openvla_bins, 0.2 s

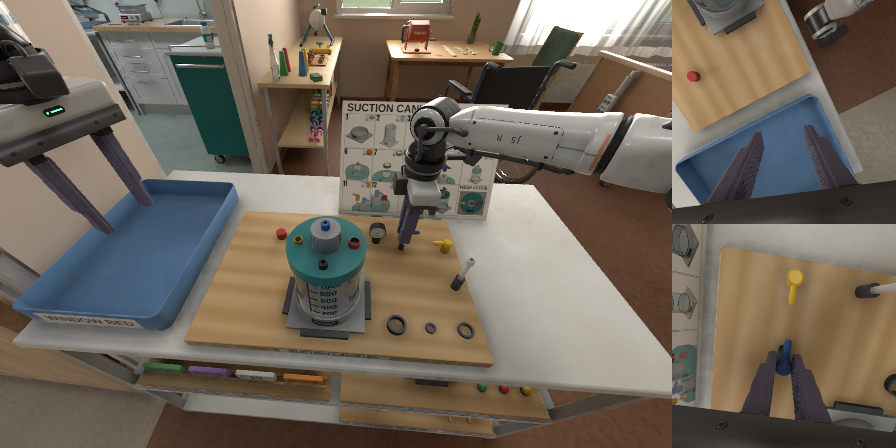R 156 22 581, 0 70 71, -6 71 -70, 20. L -324 -21 386, 0 71 71, -39 65 -65, 55. Base. Head 3 45. Camera 505, 0 -71 -71

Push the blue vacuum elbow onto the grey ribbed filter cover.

115 111 97 128 128 129 0 128 128 128 128 128 128 109 128 128 128 128 128
